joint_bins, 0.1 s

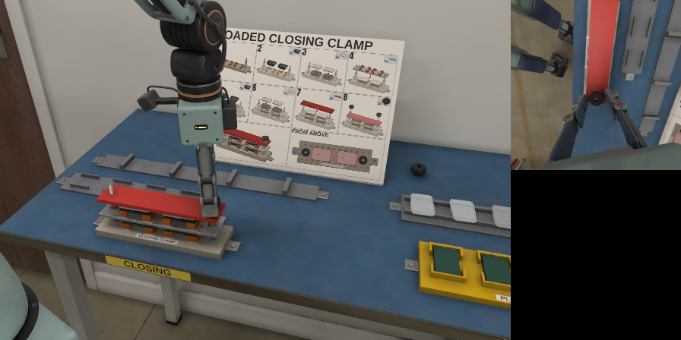R joints 33 14 31 125 -11 43 55, 401 -32 106, 1 -1 -100, 76 65 0, 41. Torso joints 319. Base. Camera -45 -455 549, 68 50 -54, 59 -81 0

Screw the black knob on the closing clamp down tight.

132 129 134 128 123 128 89 75 128 128 128 128
